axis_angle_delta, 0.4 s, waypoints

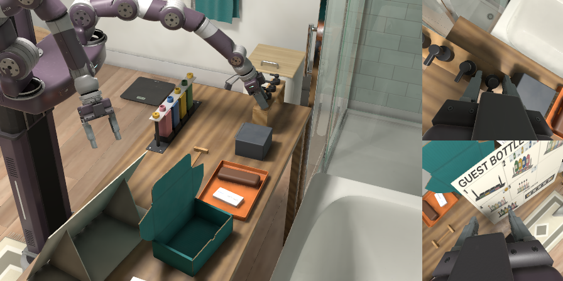R 373 -197 1091, 45 -31 -84, -57 -82 -1, 69. L 689 406 950, 44 17 -88, 36 -93 0, 47. Base. Camera 1219 -1355 2145, -31 73 -60, 92 39 0

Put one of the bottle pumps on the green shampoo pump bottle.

right position: 0.0 0.0 0.1; rotation: 0.07 -1.00 -0.06 0.1
left position: 0.1 0.0 0.0; rotation: -0.78 0.35 -0.51 0.3; gripper: 1.6
base: 0.0 0.0 0.0
